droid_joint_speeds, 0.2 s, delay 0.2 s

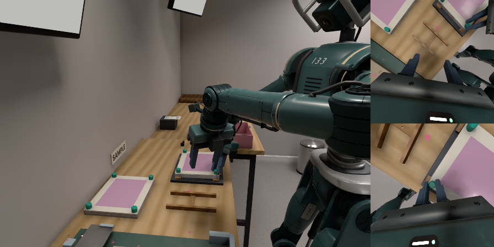R joints 51 26 -77 109 -134 81 33, 404 -14 54, 22 21 -95, 71 -71 0, 17. L joints 84 61 -89 115 -91 68 -8, 443 195 182, 16 -31 -94, -88 -48 1, 62. Torso joints 483. Base. Camera 417 831 482, 12 -95 -28, -99 -12 0

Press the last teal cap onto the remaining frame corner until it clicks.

[-0.01, 0.00, 0.00, -0.02, 0.00, -0.02, -0.01, 0.71, 0.00, 0.00, 0.00, 0.00, 0.00, 0.00, 0.00, 0.44, 0.000, 0.000, 0.000, 0.00]
